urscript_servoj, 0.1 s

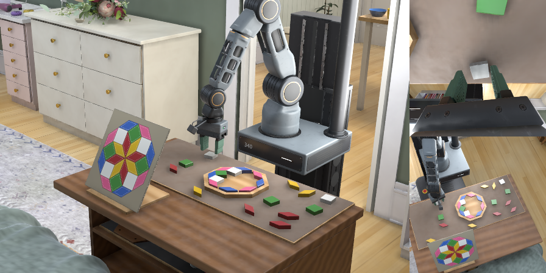R joints 19 14 141 2 25 -31, 334 -77 47, 1 -1 -100, 17 -99 1, 48. Torso joints 440. Camera 1816 1235 861, -69 -63 -36, -68 74 1
servoj([0.3344, 0.2421, 2.4534, 0.0362, 0.4412, -0.5375])
rq_move(126)
set_torso([0.440])

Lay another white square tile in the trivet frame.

servoj([0.3407, 0.2512, 2.4544, 0.0243, 0.4314, -0.5329])
